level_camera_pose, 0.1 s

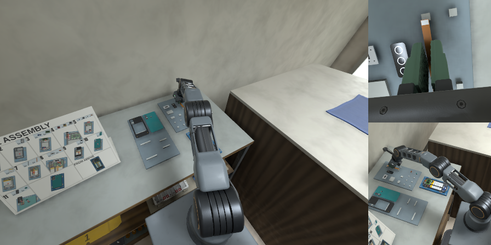R -32 646 809, -21 89 40, 88 0 48, 8. Base. Head -29 47. Camera 691, 0 73 68, 100 0 0
R492661452479589540588500548008 B500500500 E500500

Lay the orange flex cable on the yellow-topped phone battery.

R496657444479589540588500548005
